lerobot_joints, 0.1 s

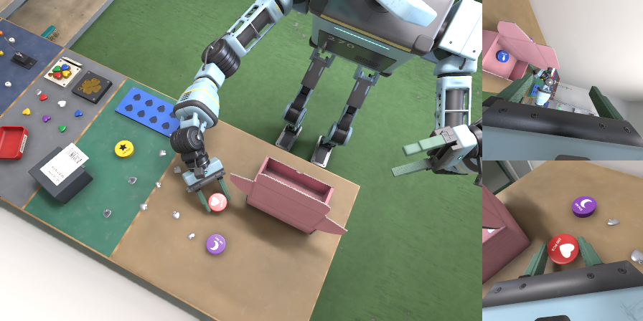R joints 95 24 -46 51 -91 61 -51, 755 -176 30, 41 66 -62, 84 -54 -1, 57. L joints 89 24 -3 112 -110 87 83, 577 184 359, 62 -75 -25, 11 -23 97, 110. Torso joints 333. Base. Camera 994 -30 1003, -37 -13 -92, -44 89 5
{"right_j1.pos": 95.3, "right_j2.pos": 24.0, "right_j3.pos": -45.8, "right_j4.pos": 50.6, "right_j5.pos": -91.1, "right_j6.pos": 60.8, "right_j7.pos": -50.8, "right_grip.pos": 52, "left_j1.pos": 89.0, "left_j2.pos": 24.0, "left_j3.pos": -2.6, "left_j4.pos": 111.8, "left_j5.pos": -109.7, "left_j6.pos": 87.3, "left_j7.pos": 83.0, "left_grip.pos": 100, "t1.pos": 333.0, "forward.pos": 0.0, "left.pos": 0.0, "turn_left.pos": 0.0}

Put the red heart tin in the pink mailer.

{"right_j1.pos": 95.2, "right_j2.pos": 30.4, "right_j3.pos": -47.7, "right_j4.pos": 63.4, "right_j5.pos": -93.7, "right_j6.pos": 64.0, "right_j7.pos": -36.7, "right_grip.pos": 47, "left_j1.pos": 89.0, "left_j2.pos": 24.0, "left_j3.pos": -2.6, "left_j4.pos": 111.9, "left_j5.pos": -109.7, "left_j6.pos": 87.3, "left_j7.pos": 83.0, "left_grip.pos": 100, "t1.pos": 333.0, "forward.pos": 0.1, "left.pos": -0.1, "turn_left.pos": 0.0}
